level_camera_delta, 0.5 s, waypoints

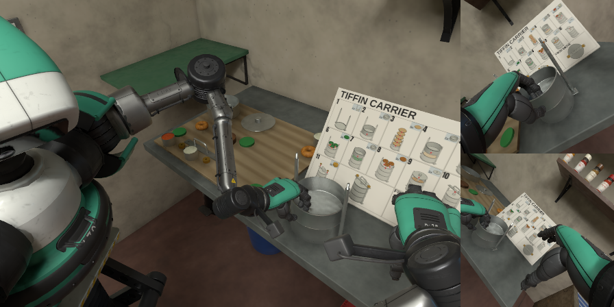R 222 428 320, 14 92 36, 34 -39 86, 96, tips 15 -12 123, 21 106 124, 4 106 125, -13 107 122, -28 104 102. L 107 602 540, 36 91 21, -72 41 -56, 20, tips 15 -29 124, 23 -65 125, 6 -64 125, -10 -40 65, -21 -39 57. Base. Camera 706, -6 60 80, 99 10 0

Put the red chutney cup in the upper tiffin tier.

R500500500t500500500i500500500r500500500 L500478500500500500501t500500500i500499500m500500500r500500501l500500502 B500500500
